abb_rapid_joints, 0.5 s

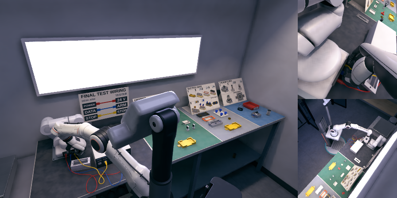R joints -8 52 58 -47 86 102, 801 26 20, 25 23 -94, -29 -91 -30, 0, tips 25 52 154, 26 81 156, 9 64 89, -14 61 79, -31 59 72. Torso joints 483. Base. Camera -214 385 921, 59 -68 -42, -75 -66 2
MoveAbsJ [-7.7,52.0,58.3,-47.1,86.0,102.2], vmax, fine, tool0;
g_MoveTo 0.0;
Set_thumb [24.9,51.8,154.2];
Set_index [26.2,81.5,156.2];
Set_middle [9.4,64.0,89.1];
Set_ring [-14.5,61.1,79.4];
Set_little [-31.1,59.3,72.2];
Set_torso [482.9];
Set_base [0.0,0.0,0.0];

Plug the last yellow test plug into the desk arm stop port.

MoveAbsJ [-7.7,52.1,58.2,-47.1,86.2,102.1], vmax, fine, tool0;
g_MoveTo 8.8;
Set_thumb [23.8,43.8,154.4];
Set_index [25.1,85.7,156.2];
Set_middle [8.5,62.0,104.6];
Set_ring [-14.3,55.1,89.2];
Set_little [-30.2,55.5,83.4];
Set_base [-0.2,0.0,0.0];
